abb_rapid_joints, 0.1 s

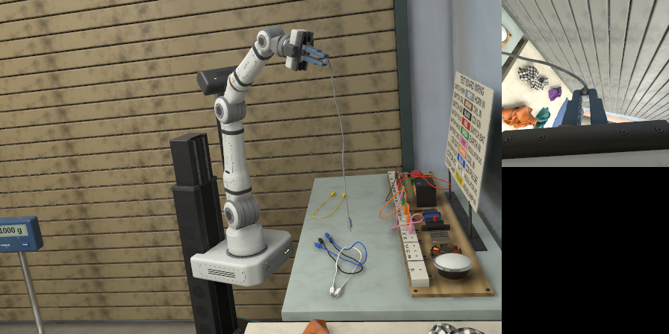R joints 24 -3 61 4 50 -99, 542 -206 1438, 89 -34 -31, 32 -2 95, 11. Torso joints 307. Base. Camera 1146 -1566 1534, -53 81 -25, 85 51 -12
MoveAbsJ [24.5,-2.8,60.6,4.0,50.1,-99.0], vmax, fine, tool0;
g_MoveTo 10.8;
Set_torso [306.9];
Set_base [0.0,0.0,0.0];

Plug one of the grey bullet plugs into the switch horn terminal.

MoveAbsJ [24.0,2.1,46.9,2.4,56.6,-92.9], vmax, fine, tool0;
g_MoveTo 0.0;
Set_base [0.1,0.0,0.0];
